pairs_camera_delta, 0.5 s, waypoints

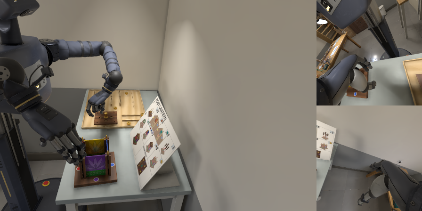R -254 114 549, -11 86 50, 96 23 -18, 96, tips 15 -12 123, 21 106 124, 4 106 125, -13 107 122, -28 104 102. L -336 40 1126, -11 87 48, 79 -22 57, 38, tips 15 -19 124, 24 -73 126, 6 -72 125, -10 -40 66, -21 -39 59. Base. Camera 817, 11 -86 -50

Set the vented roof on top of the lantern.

R: position x=+0 y=+0 z=-1 thumb thumb_x=+0 thumb_y=+0 thumb_z=+0 | L: position x=-1 y=-53 z=+165 rotation rx=+2.6 ry=-12.2 rz=-6.8 grip=-3 thumb thumb_x=+0 thumb_y=-2 thumb_z=+0 index index_x=+0 index_y=+1 index_z=+0 middle middle_x=+1 middle_y=+0 middle_z=+0 ring ring_x=+0 ring_y=+0 ring_z=+1 little little_x=+0 little_y=+0 little_z=+0 | base forward=+0 left=+0 turn_left=+0.0
